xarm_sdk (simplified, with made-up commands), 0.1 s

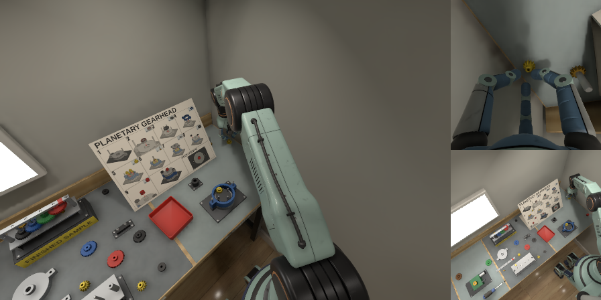R 556 -370 57, 0 -20 -98, 88 46 -9, 20, tips 0 -18 147, 16 9 146, -15 9 147. Base. Head -43 46. Camera 31 155 715, 50 -48 -72, -69 -73 0
arm.set_servo_cartesian([555.9, -369.5, 57.5, -174.7, 10.2, 118.7])
arm.set_gripper_position(120)
arm.move_thumb(0.0, -18.0, 146.8)
arm.move_index(15.8, 9.2, 146.3)
arm.move_middle(-15.4, 8.8, 146.8)
base.move(0.0, 0.0, 0.0)
head.move(-43.5, 46.0)

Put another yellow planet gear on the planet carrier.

arm.set_servo_cartesian([556.7, -369.5, 55.7, -174.8, 10.1, 118.6])
arm.set_gripper_position(122)
arm.move_index(15.6, 9.0, 146.5)
arm.move_middle(-15.7, 8.8, 146.8)
head.move(-43.4, 46.0)
